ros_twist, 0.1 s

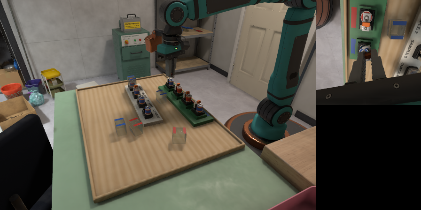R 682 102 944, 0 0 -100, 81 59 0, 12. Camera 816 833 1263, -9 -84 -54, -99 11 0

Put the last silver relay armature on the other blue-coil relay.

twist: {linear: {x: -0.004, y: -0.038, z: -0.031}, angular: {x: 0.00, y: -0.01, z: -0.54}}
gripper: {position: 0.008}
